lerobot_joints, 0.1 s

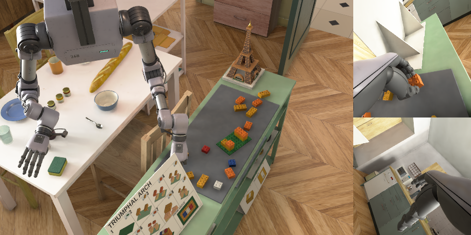R joints -17 17 137 152 53 -161, 454 -291 1104, 54 -45 -71, 79 -1 61, 96, tips 15 -12 123, 26 105 124, 5 106 125, -16 106 122, -40 102 103. L joints -14 8 104 21 -54 -21, 392 279 849, 0 0 -100, -94 33 0, 25, tips 14 -27 124, 22 -67 125, 5 -67 125, -11 -40 60, -27 -38 55. Torso joints 604. Base. Camera 1492 52 2356, -67 15 -72, 24 97 -3
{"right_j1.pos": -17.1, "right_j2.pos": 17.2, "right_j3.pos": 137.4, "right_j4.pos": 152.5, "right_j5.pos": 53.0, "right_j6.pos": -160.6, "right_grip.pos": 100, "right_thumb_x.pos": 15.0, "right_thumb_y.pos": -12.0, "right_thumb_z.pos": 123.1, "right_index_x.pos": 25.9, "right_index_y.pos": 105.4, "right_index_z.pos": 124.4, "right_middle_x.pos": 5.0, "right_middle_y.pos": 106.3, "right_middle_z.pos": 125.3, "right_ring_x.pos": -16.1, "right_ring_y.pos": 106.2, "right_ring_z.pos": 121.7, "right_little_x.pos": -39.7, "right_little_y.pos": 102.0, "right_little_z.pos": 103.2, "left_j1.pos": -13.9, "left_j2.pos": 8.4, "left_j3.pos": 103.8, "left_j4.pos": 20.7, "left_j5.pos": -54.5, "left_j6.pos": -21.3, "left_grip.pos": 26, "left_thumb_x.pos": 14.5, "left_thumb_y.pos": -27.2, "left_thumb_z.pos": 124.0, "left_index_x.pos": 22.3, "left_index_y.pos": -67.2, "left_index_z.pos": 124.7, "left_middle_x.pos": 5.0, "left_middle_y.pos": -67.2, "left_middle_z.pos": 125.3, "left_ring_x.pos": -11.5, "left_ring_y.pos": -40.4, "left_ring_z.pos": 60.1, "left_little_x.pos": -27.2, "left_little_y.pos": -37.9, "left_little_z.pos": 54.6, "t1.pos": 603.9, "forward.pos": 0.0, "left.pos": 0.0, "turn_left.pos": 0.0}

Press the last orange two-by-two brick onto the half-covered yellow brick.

{"right_j1.pos": -17.1, "right_j2.pos": 17.0, "right_j3.pos": 137.4, "right_j4.pos": 152.4, "right_j5.pos": 53.0, "right_j6.pos": -160.7, "right_grip.pos": 100, "right_thumb_x.pos": 15.0, "right_thumb_y.pos": -12.0, "right_thumb_z.pos": 123.1, "right_index_x.pos": 25.9, "right_index_y.pos": 105.4, "right_index_z.pos": 124.4, "right_middle_x.pos": 5.0, "right_middle_y.pos": 106.3, "right_middle_z.pos": 125.3, "right_ring_x.pos": -16.1, "right_ring_y.pos": 106.2, "right_ring_z.pos": 121.8, "right_little_x.pos": -39.7, "right_little_y.pos": 102.0, "right_little_z.pos": 103.2, "left_j1.pos": -16.7, "left_j2.pos": 19.7, "left_j3.pos": 106.7, "left_j4.pos": 33.5, "left_j5.pos": -54.5, "left_j6.pos": -24.9, "left_grip.pos": 11, "left_thumb_x.pos": 20.4, "left_thumb_y.pos": -69.1, "left_thumb_z.pos": 103.6, "left_index_x.pos": 20.3, "left_index_y.pos": -46.4, "left_index_z.pos": 117.1, "left_middle_x.pos": 5.0, "left_middle_y.pos": -44.0, "left_middle_z.pos": 114.4, "left_ring_x.pos": -11.5, "left_ring_y.pos": -40.9, "left_ring_z.pos": 57.4, "left_little_x.pos": -27.2, "left_little_y.pos": -38.4, "left_little_z.pos": 52.9, "t1.pos": 603.9, "forward.pos": 0.0, "left.pos": 0.3, "turn_left.pos": 0.0}
